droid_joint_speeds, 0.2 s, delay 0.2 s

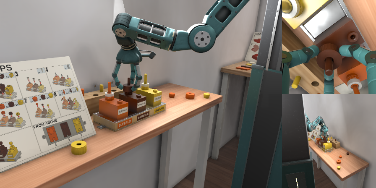R joints 32 28 76 -42 -110 -89, 413 -289 121, -1 0 -100, 72 70 0, 41, tips 0 -28 152, 25 15 152, -25 14 152. Torso joints 813. Base. Camera 854 586 397, -47 -83 -30, -87 48 4

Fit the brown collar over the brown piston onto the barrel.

[0.05, -0.05, 0.07, 0.07, 0.45, -0.54, 0.63, 0.000, -0.037, 0.000, 0.035, 0.020, 0.000, -0.031, 0.019, 0.000, 0.000, 0.000, 0.000, 0.00]
